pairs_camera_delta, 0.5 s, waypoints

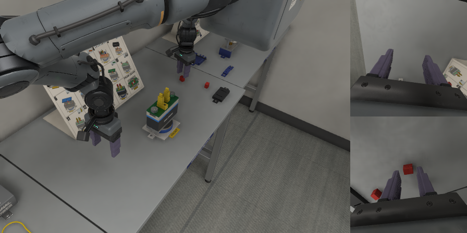R 38 -213 1399, -8 72 69, -65 -56 51, 36. L -210 90 872, -8 72 69, -84 -42 34, 65. Base. Camera 858, 8 -72 -69

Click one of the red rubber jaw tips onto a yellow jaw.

R: position x=-3 y=+22 z=+19 | L: position x=+0 y=+0 z=+0 rotation rx=+0.0 ry=+0.0 rz=-0.1 | base forward=+0 left=+0 turn_left=+0.0
